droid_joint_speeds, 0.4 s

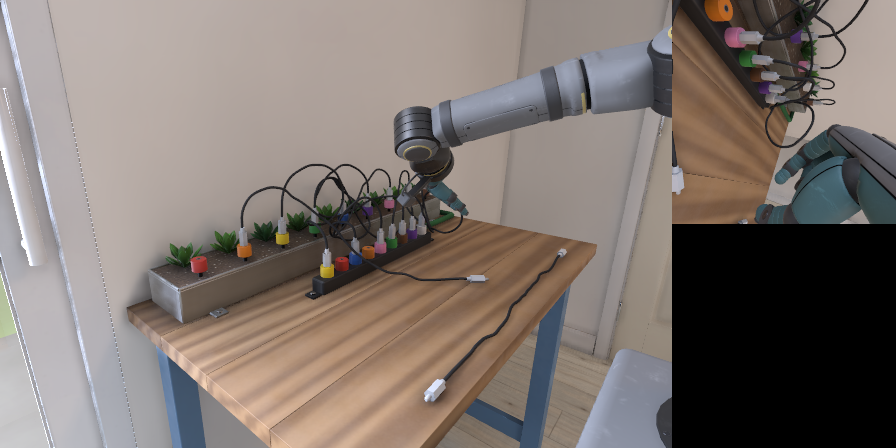R joints 71 62 74 97 -116 88 50, 466 -310 159, -46 -54 -71, 78 -63 -2, 13, tips 13 22 104, 13 58 105, 5 37 63. Torso joints 545. Base. Camera 144 366 354, 65 -70 -30, -73 -68 -1

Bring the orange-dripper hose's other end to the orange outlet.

[-0.16, 0.39, -0.34, -0.31, -0.18, -0.04, 0.29, 0.84, 0.000, 0.000, 0.000, 0.000, 0.000, 0.000, 0.000, 0.000, 0.000, -0.002, 0.000, 0.000, 0.000]
